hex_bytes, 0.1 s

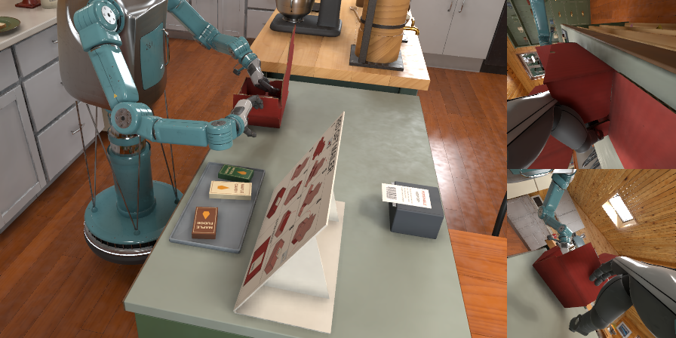R 32 661 1257, 51 63 58, 11 -72 68, 76, tips 15 1 124, 21 92 125, 4 92 125. L 111 708 1581, 82 57 -6, 7 0 100, 0, tips 16 -32 122, 21 -43 123, 5 -45 123. Base. Camera 739, 2 56 83, 100 -4 0

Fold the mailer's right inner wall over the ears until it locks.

82687088073E7FA84F349800800800800800800800800800800800800800800800FFF800800800800800800800800800800800800
